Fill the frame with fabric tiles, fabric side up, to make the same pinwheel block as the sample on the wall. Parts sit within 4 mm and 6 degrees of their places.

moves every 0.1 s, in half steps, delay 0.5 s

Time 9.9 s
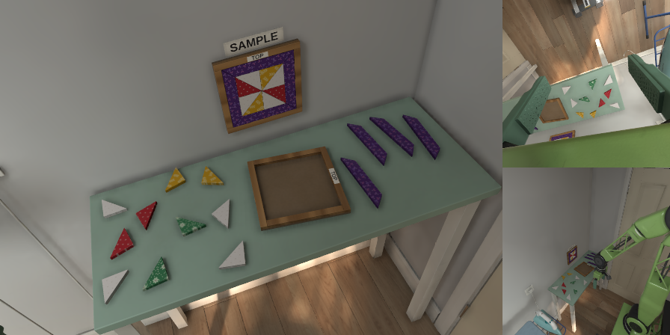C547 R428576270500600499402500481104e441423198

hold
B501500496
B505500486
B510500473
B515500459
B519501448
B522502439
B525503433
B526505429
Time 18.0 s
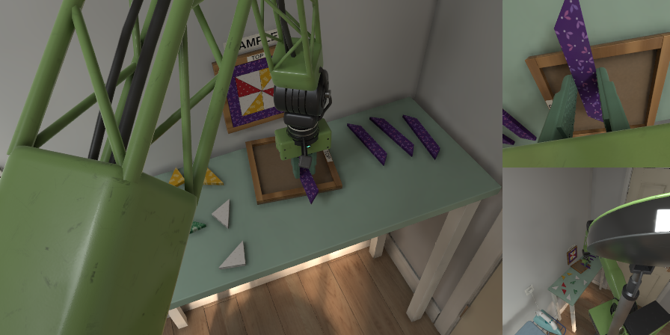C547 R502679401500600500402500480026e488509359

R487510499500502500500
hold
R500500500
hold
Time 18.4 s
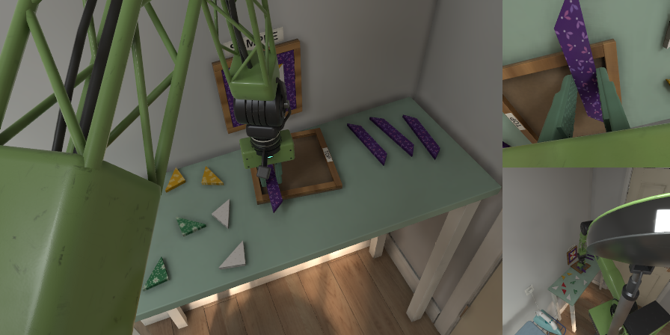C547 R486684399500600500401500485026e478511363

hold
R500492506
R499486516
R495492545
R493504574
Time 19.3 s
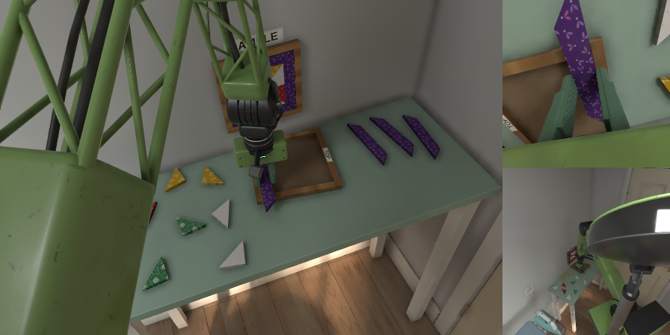C547 R484683404500600500401500485026e475512364

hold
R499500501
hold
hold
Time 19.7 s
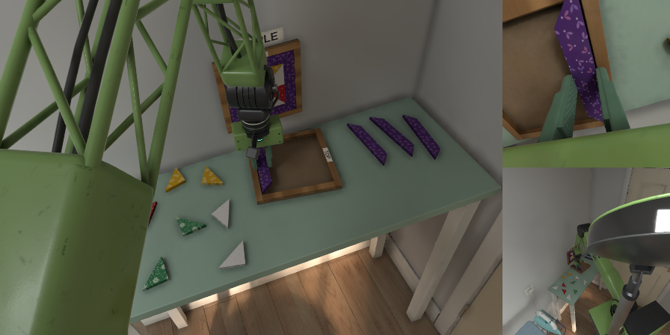C547 R483686417500600499401500486026e473518368

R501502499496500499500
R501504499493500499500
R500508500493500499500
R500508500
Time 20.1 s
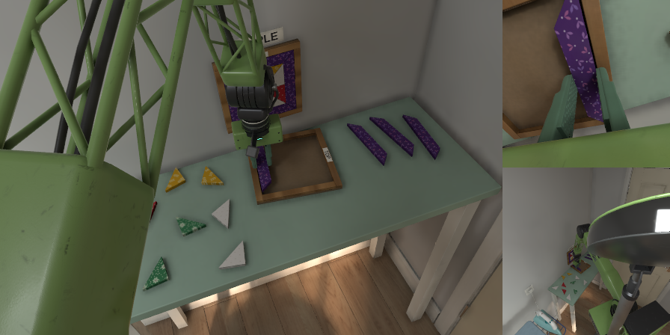C547 R482686418500600500401500486026e473519369

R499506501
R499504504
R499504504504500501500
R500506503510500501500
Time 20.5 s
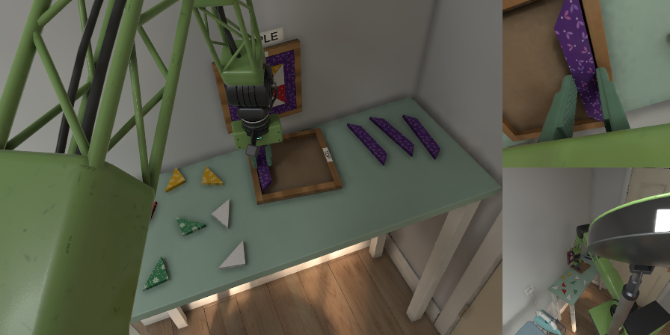C547 R483687418501600496401500486026e472520369

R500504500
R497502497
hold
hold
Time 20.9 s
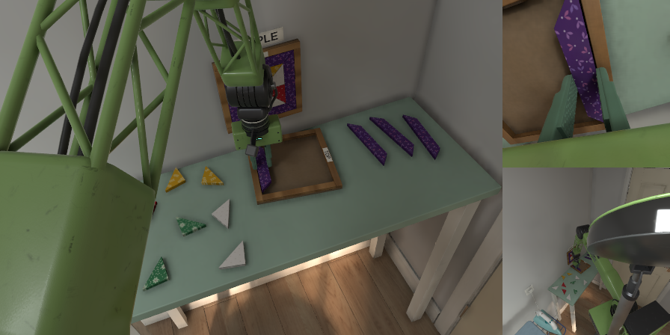C547 R482688418501600496401500486026e472521370

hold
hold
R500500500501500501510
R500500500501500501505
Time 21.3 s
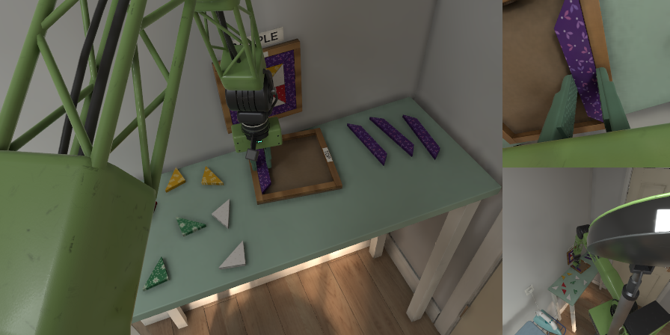C547 R482689418500600500401500486026e472521370

hold
hold
hold
hold
R501494499
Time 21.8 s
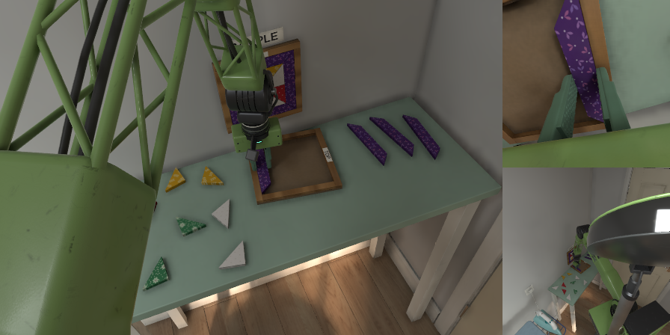C547 R482689418500600500401500486035e473521370

R507484496
R522476483500500500533
R546472467
R567478451
R580490441
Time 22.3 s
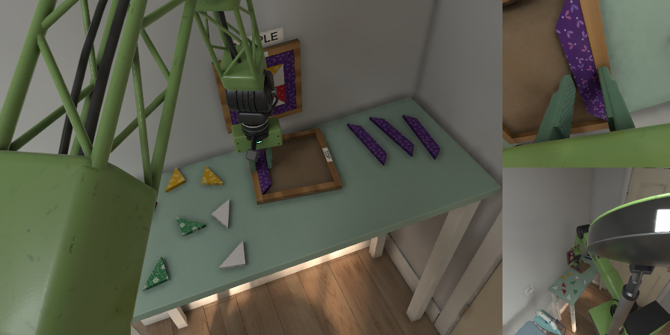C547 R482688418500600500401500486031e473520369

R571500446
R549502464
R524502481
R510502493499500499500
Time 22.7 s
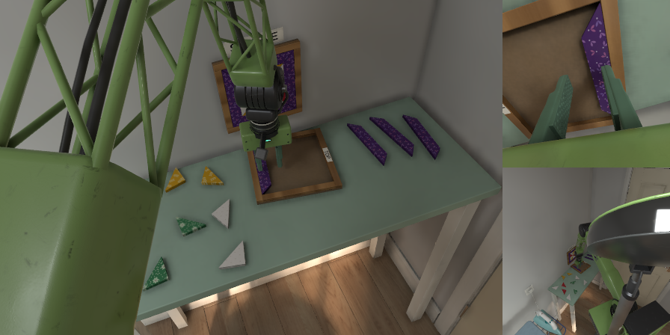C547 R492683411500600500401500486051e480514365

hold
hold
hold
R499514501
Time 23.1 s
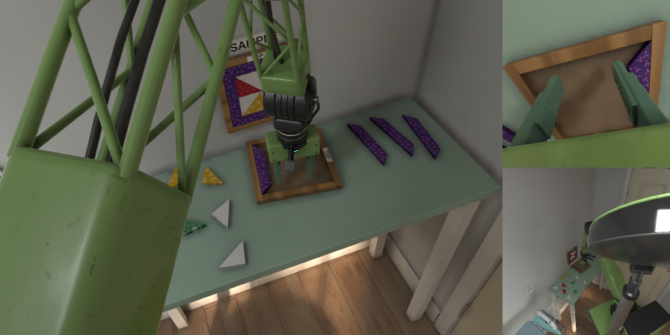C547 R503683402500600501401500486064e490513361

R499526501
R500528500
R501518499
R501510496
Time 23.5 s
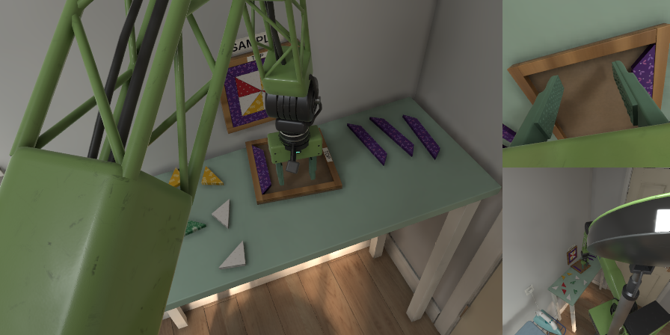C547 R503683402500600500401500486064e490513361

R501504490
R502500480
R504498470
R505500463
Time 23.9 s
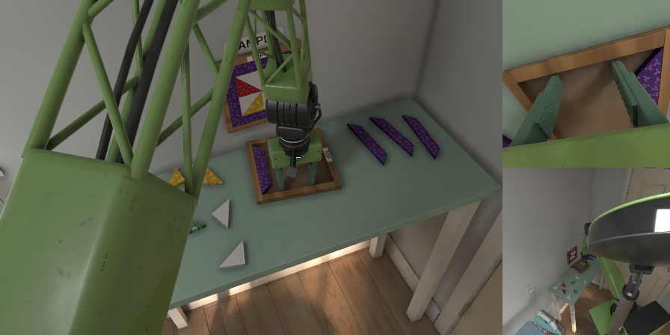C547 R503688402500600500401500486064e490517363

R505500466
R502500474
R503502483
hold
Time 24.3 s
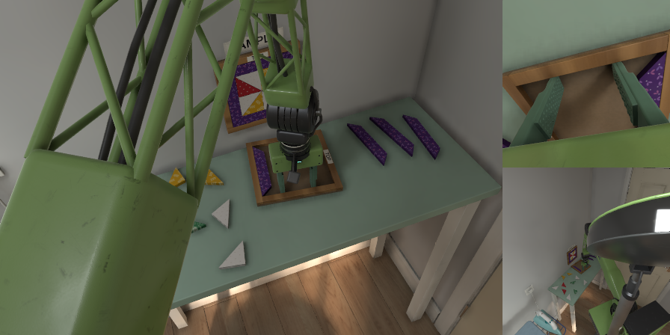C547 R504689398500600500401500486064e491516362

hold
R499500499
hold
hold
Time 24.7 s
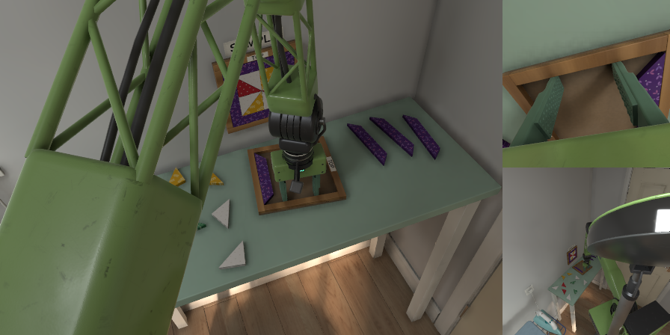C547 R505689393500600500401500486064e493515361

R500492503
R500482503
R503472503
R509468505500500500474
R529466516
R550468526
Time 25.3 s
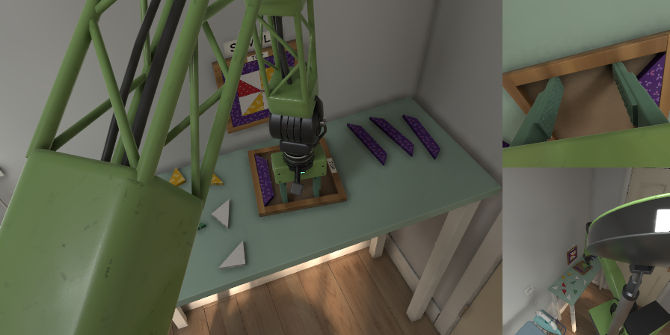C547 R505688393500600500401500487064e493514361

R574476538500498500500
R591484549
R599494553500498500500
R600500555500498500500
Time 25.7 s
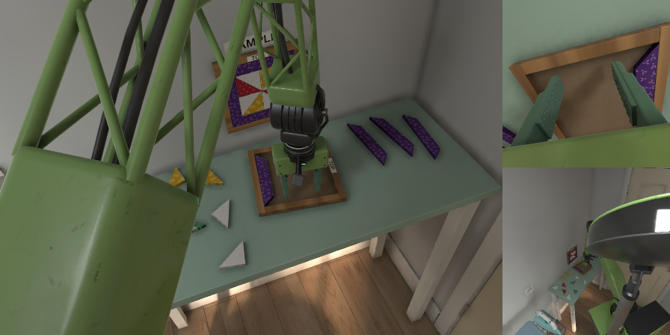C547 R507681394500600500401500486052e494510357

R600500555500498500500
R599500553
R600502552501498499500
R600502552501496499500
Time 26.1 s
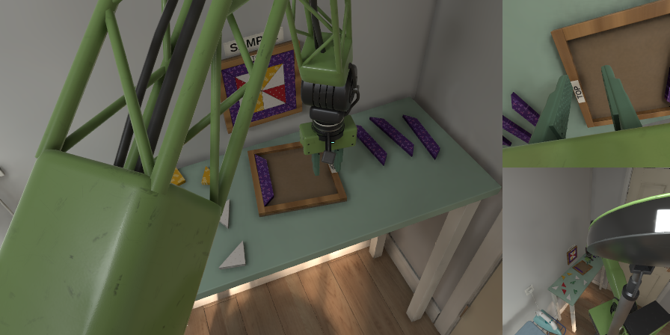C547 R526677404500600500401500485038e504512355

R600502552
R599502553501498499500
R600506555501498499500
R597514552
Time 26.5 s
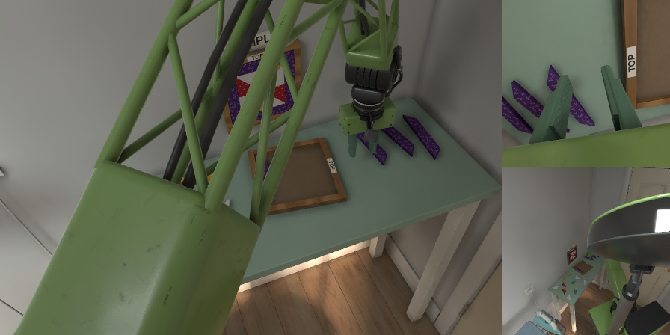C547 R549677416500600499401500484038e516522355

R586526546501498499500
R570532540
R549530527
R530526515
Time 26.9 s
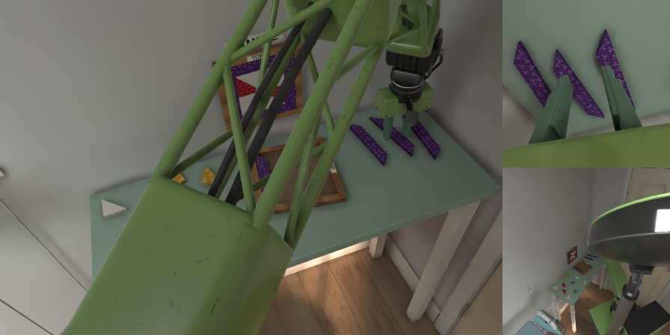C547 R571678428500600499402500481038e527537355

R513514507
R503506503
hold
hold
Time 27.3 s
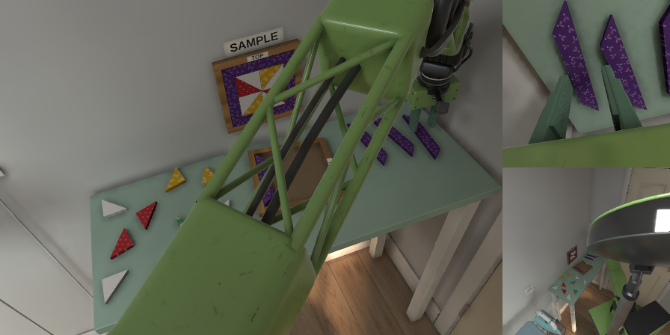C547 R587684436500600499402500480038e535555357

R496516501500498500500
R492530503
R494530503
R499518501500500500462
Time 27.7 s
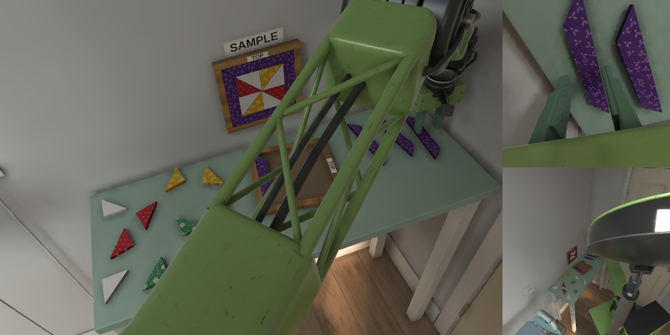C547 R589685437500600500402500480038e536558357

hold
R500504500
hold
hold
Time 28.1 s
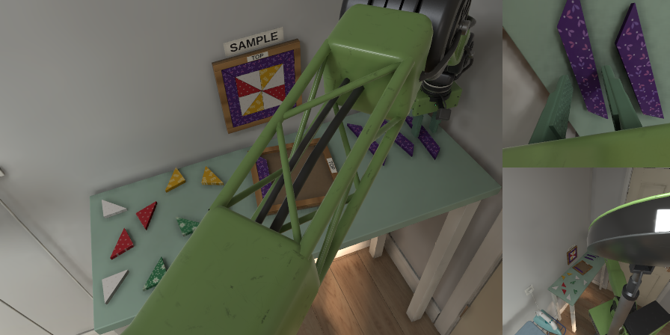C547 R588690438500600500402500480038e535561358

hold
R500496500
R497476500500502500500
R490456499500506500500
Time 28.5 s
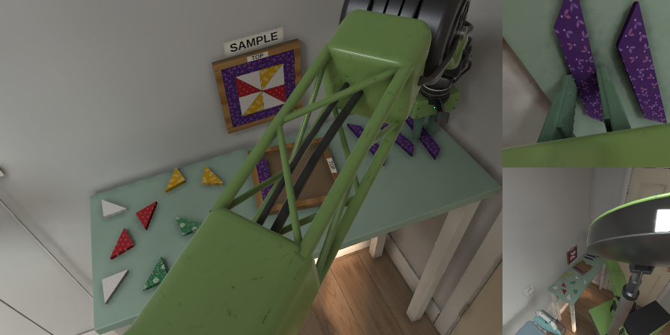C547 R588691438500600500402500480026e536562358

R467446496500518500500
R442448494500532500500
R414460492500546500500
R392476491499556501500
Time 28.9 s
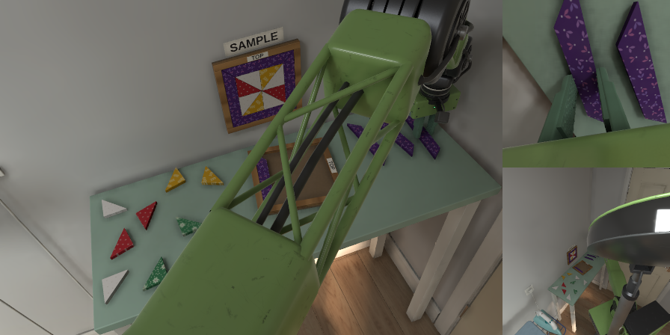C547 R588689438500600500402500480026e535561358

R384490491499562501500
R384496488499562501500
R384498488499562501500
R385500489500564500500
